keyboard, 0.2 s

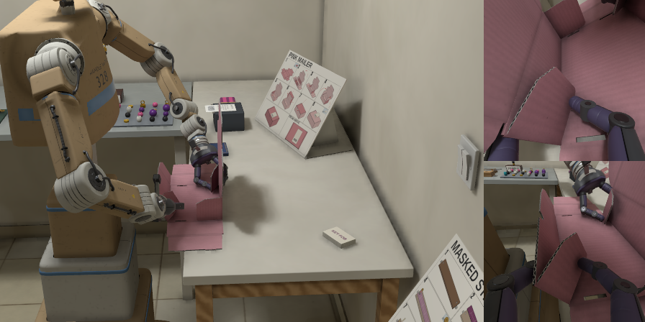R -225 919 1762, 9 43 90, 99 0 -10, 35, tips 0 -26 146, 0 25 146. L -95 940 1932, 31 50 -81, -89 45 -6, 23, tips 0 14 143, 0 -25 147. Base. Camera 960, 0 41 91, 100 1 0

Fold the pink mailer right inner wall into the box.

R> d1 f2 w9 x1 index 0 1 1 L> z8
